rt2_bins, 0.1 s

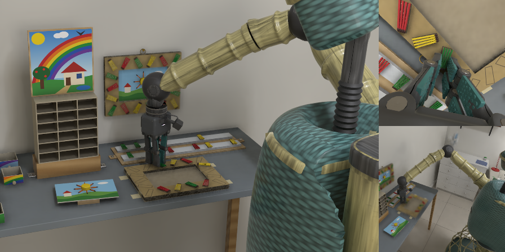R 822 0 815, -1 0 -100, -39 92 0, 13. Base. Camera -745 789 1641, 80 -46 -38, -49 -87 4

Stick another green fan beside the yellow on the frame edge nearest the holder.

0 128 128 127 128 128 128 202 128 128 128
